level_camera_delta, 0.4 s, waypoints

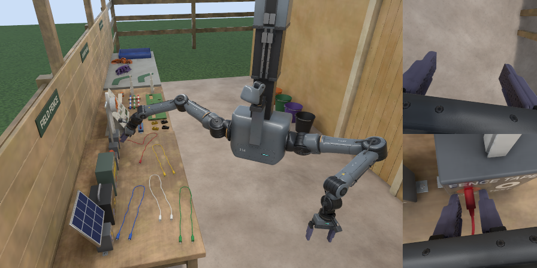R -581 1060 1777, -60 80 2, -21 -18 96, 28. L 556 1104 925, -11 99 -11, -99 -11 2, 94. Base. Camera 1127, 0 50 87, 100 0 0

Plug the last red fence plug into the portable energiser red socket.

R541457499499491499500
